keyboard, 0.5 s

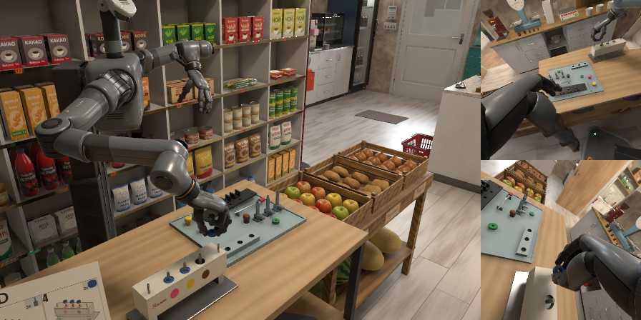R -79 577 865, 0 100 0, 94 0 34, 16, tips 17 31 123, 25 64 125, 6 63 125, -13 42 57. L -194 396 1466, -34 92 -18, -80 -19 56, 96, tips 17 13 122, 29 -106 123, 6 -107 125, -18 -107 121. Base. Camera 1616, 0 40 92, 100 0 0

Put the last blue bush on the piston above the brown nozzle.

R> a28 f20 s38 e10 x15
